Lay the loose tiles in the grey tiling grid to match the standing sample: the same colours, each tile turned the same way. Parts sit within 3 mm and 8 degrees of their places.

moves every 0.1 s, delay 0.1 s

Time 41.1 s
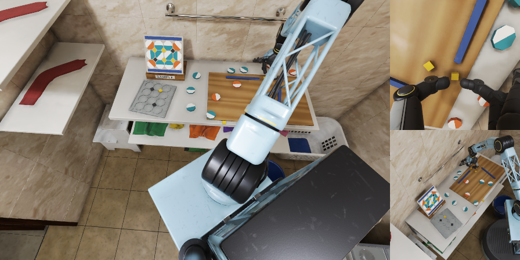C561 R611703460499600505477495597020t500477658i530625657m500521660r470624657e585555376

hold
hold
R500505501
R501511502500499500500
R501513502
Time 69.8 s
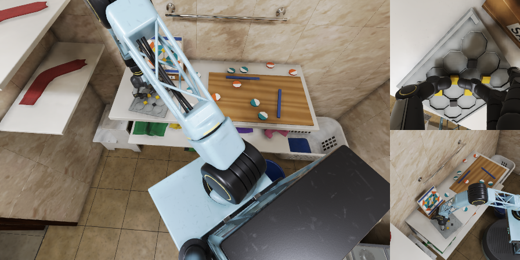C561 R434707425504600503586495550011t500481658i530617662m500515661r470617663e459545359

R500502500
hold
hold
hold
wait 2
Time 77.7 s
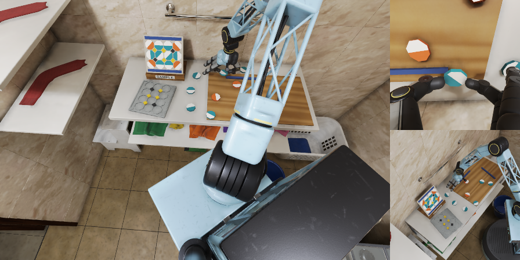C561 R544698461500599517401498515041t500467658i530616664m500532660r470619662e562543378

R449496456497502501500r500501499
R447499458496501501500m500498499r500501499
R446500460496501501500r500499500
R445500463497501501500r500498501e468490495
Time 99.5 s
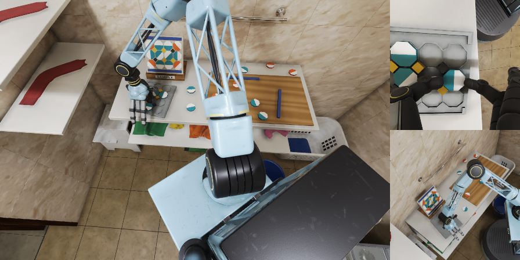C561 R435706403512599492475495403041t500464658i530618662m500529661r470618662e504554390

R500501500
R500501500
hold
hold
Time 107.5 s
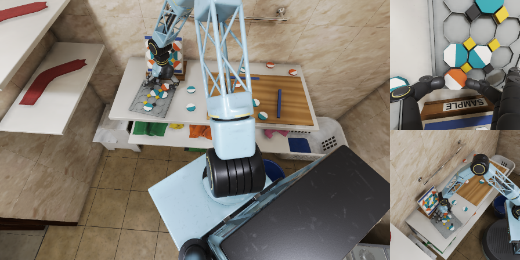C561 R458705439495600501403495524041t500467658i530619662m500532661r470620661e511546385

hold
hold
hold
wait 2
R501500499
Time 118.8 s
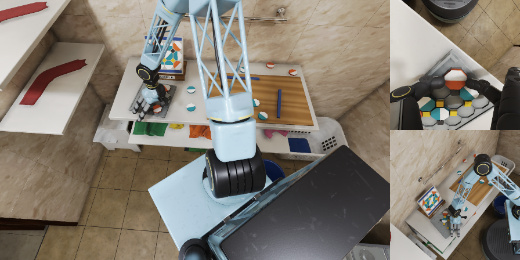C561 R448707401495600497415494448041t500468658i530619662m500532661r470618662e507539379

R500501500
hold
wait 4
R500501500t500501500i500501499m500499500
Rt500500499i500501500m500499500
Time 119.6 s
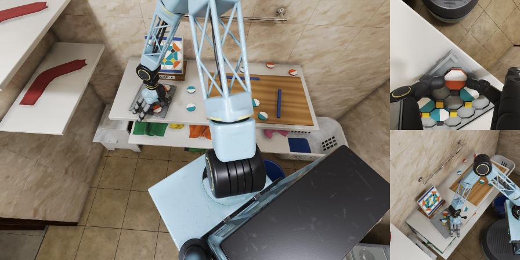C561 R448707401495600497415494448041t500468658i530619662m500532661r470618662e507539379

R500500500t500499500m500501500
R500497500i500501499
R500493500t500498500m500502500
R501489500t500498500i500503497m500501500r500504497
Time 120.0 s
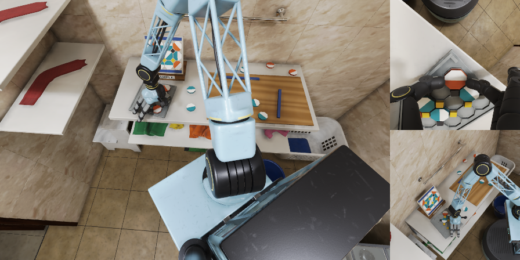C561 R448707401495600497415494448042t500467658i530618662m500532661r470618662e507539379

R505485500500499500500t500496501i500504496m500503501r500505496
R510483501500497500500i500505496r500505496
R520482502500494500500i500504497m500501500r500504497e527490494
R529483504500491500500e534490495
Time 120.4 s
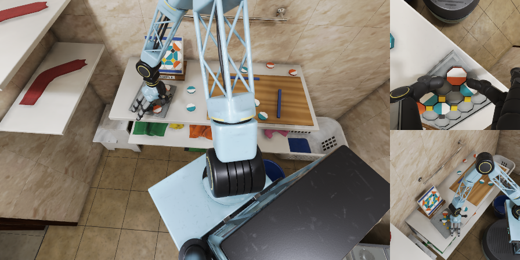C561 R450701401495600497416494447048t500464659i530623659m500535661r470622659e511535376

R542490505500488499500e539493496
R552498506500485499500e541497499
R556507506499483499500e541502502
R557512507499483499500e538505504
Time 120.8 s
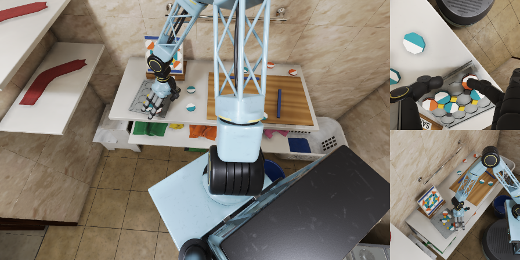C561 R466697403496600497426495433048t500463659i530625657m500535661r470625657e526532374

R551516506500485499500e533508505
R544515505500487499500
R535512503500490499500
R526508503500493500500
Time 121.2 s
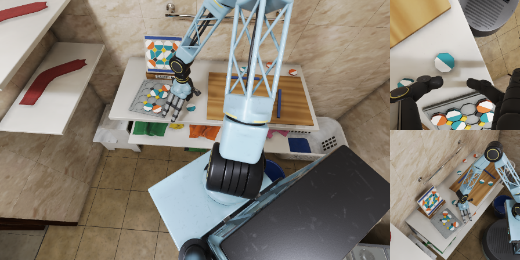C561 R487703405498600496443495418048t500463659i530624657m500535661r470625657e541535376

R515505502501496500500
R508503501501498499500
hold
hold
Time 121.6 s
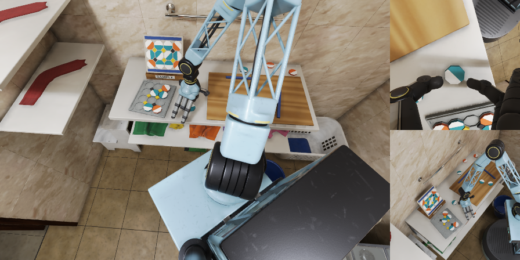C561 R495705406498600497449496414048t500463659i530624657m500535661r470625657e545536377

R500500500500500500500
hold
hold
hold
R499506499
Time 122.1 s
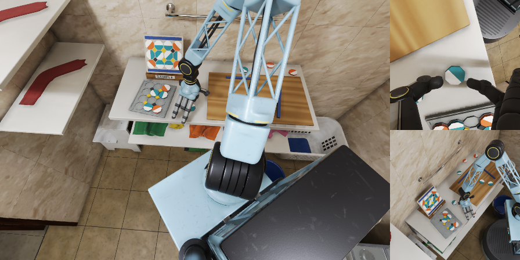C561 R495705406498600497449496414048t500463659i530624657m500535661r470625657e545536377

R499511499500499500500
R499513499
R500510500t500501499m500499499
R500506500t500504499m500495499
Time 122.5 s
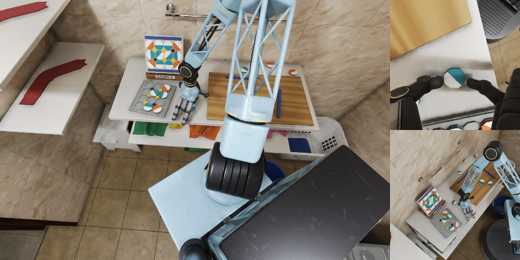C561 R495709406498600496450496414048t500463659i530624657m500535661r470625657e544538379

Rt500504499
Rm500495499
Rt500503500m500495500
Rt500503499m500498499
Rt500504499i500497503m500496498r500497503
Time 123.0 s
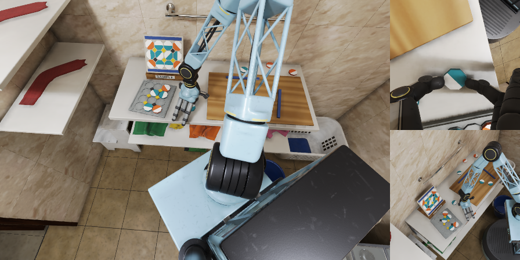C561 R495710406498600497450496414041t500466658i530624657m500531660r470625657e543539380

Ri500494505r500494505
Ri500493506m500495498r500492506
Ri500493505r500493505
R500499500i500494505r500492506
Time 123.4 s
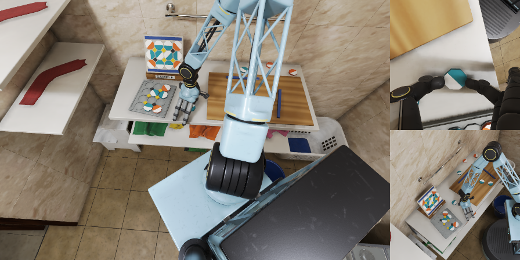C561 R495710406498600497450496414041t500467658i530618662m500531660r470617663e543539380

R500498500i500494504r500492505
Ri500495504r500492505
Ri500498501
R500499500i500498501r500497502
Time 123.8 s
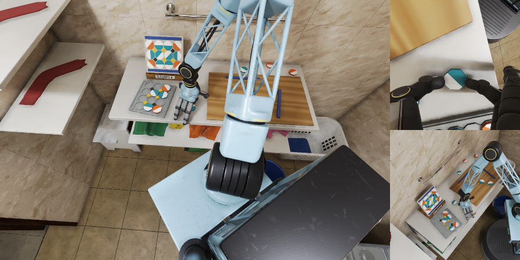C561 R495710406498600497450496414041t500467658i530612667m500531660r470608669e543539380

Ri500501499
hold
hold
R500498500t500503499i500507495m500496499r500501499
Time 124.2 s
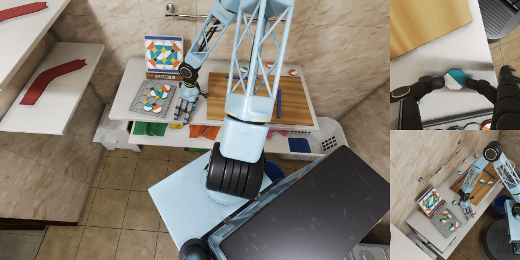C561 R495710406498600497450496414041t500467658i530609670m500531660r470606671e543539380

R499496500i500507495r500503498
R496493502i500507495m500497499r500505497
R491490506500502501500t500502499i500506495r500506497
R483485512500505501500r500506497
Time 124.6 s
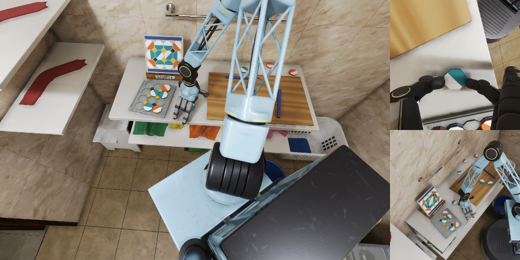C561 R494708407498600497450496414041t500467658i530615665m500531661r470610668e543538379

R475482518500508500500i500504497r500504497
R462480526500510500500r500503497
R455480532499512500500r500505496
R451484535499513501500i500504497
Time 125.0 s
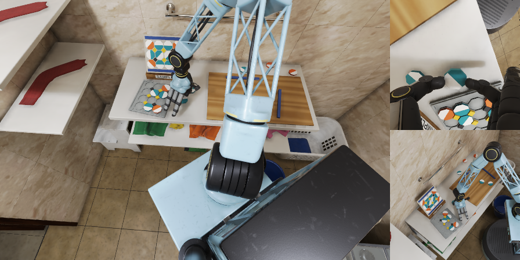C561 R482700415497600497439496421041t500467658i530617663m500531661r470612668e541537378

R451490535500514501500r500508494
R450500535500514501500
R451509534500514501500e469526522
R456515531500513501500e470528522
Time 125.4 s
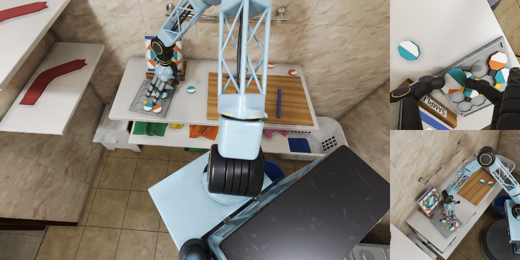C561 R462697430496600496425494434041t500467658i530620661m500531661r470619662e530543385

R462514527501511500500e472525517
R470511521501508500500e477519512
R478509516501506501500
R488505510
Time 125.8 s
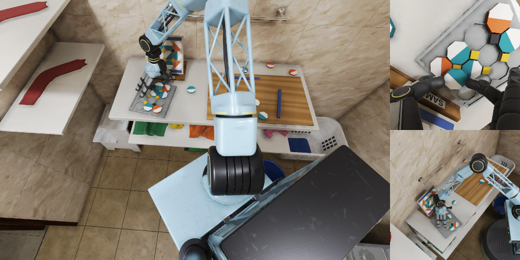C561 R447703440495600496416494446041t500467658i530620661m500531661r470619662e519554392

R494503505501502501500
hold
R499500500501500500500
hold
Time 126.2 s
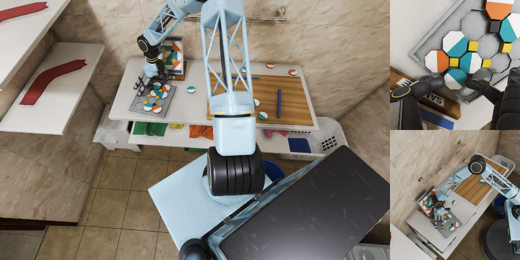C561 R444704442494600497415493448041t500467658i530620661m500531661r470619662e516557394

hold
R501500500
hold
hold
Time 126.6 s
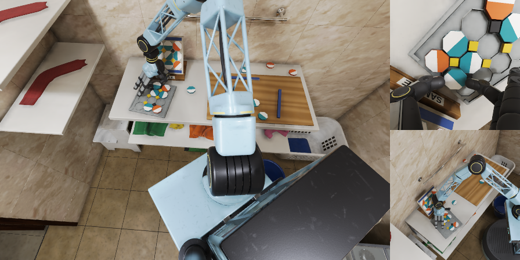C561 R444704442494600497415494448041t500467658i530620661m500531661r470619662e516556393

hold
R501500500
R502501501
R503502501
R502503501500501500500
R501503501
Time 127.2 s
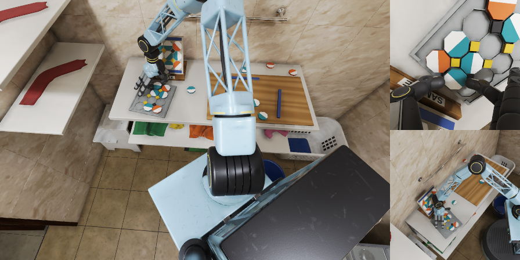C561 R445705442494600497415494448041t500467658i530620661m500531661r470619662e516556394

R500503501
R500503500
R500503500
R500502500
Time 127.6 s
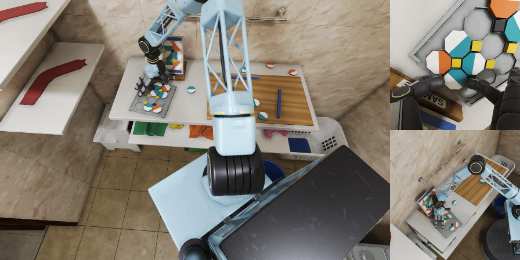C561 R445706443494600497414494449041t500467658i530620661m500531661r470619662e516557394

R500502500
hold
hold
hold
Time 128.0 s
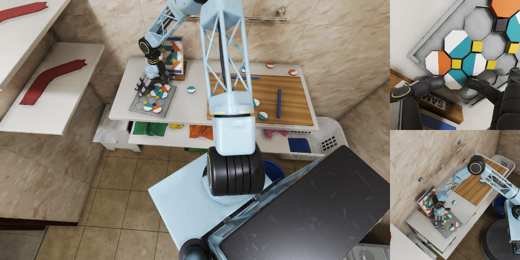C561 R445707443494600498414494449041t500467658i530620661m500531661r470619662e516558394

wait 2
R500500500t500501500m500499500r500501499
Rt500499500m500499500r500501500
R501499500m500501500
R501497500
R500493500t500498500m500502500r500501500
R500490500i500501499r500502499
